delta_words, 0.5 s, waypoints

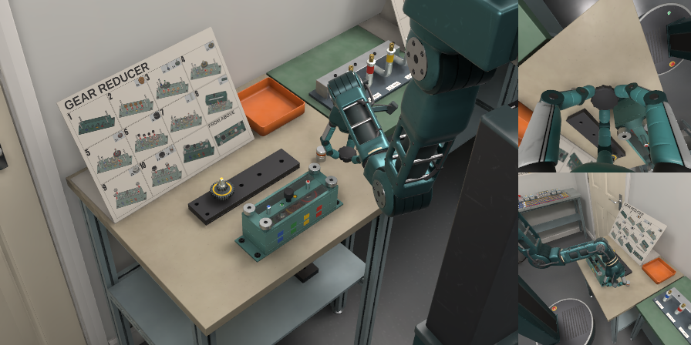R 189 1151 1217, -1 100 -1, -36 -1 -93, 35, tips 0 -25 151, 22 13 151, -22 13 151. Base. Camera 1243, -1 71 71, 100 1 0

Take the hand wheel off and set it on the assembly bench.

R right 48 down 60 away 46 cw 8 close 15t500524488i471483481m529483481 B500500500
